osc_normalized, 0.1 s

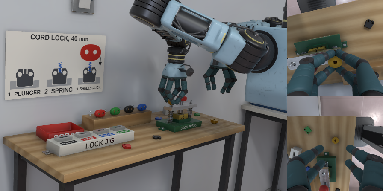R 332 -77 142, 0 0 -100, -100 1 0, 46, tips 19 -31 131, 19 31 131, -19 31 131, -19 -31 131. L 377 144 106, 0 0 -100, 20 98 0, 0, tips 19 7 130, 19 -7 129, -19 -7 130, -19 7 129. Base. Camera -417 1114 360, 68 -71 -19, -71 -70 9

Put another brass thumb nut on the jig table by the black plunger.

[0.000, 0.000, 0.000, 0.000, 0.000, 0.000, 0.17, 0.000, 0.000, 0.000, 0.000, 0.000, 0.000, 0.000, 0.000, 0.000, 0.000, 0.000, 0.000, 0.001, -0.001, 0.013, 0.001, 0.000, 0.008, 1.00, 0.000, 0.000, 0.000, 0.000, 0.000, 0.000, 0.000, 0.000, 0.000, 0.000, 0.000, 0.000, 0.000, 0.000, 0.000]
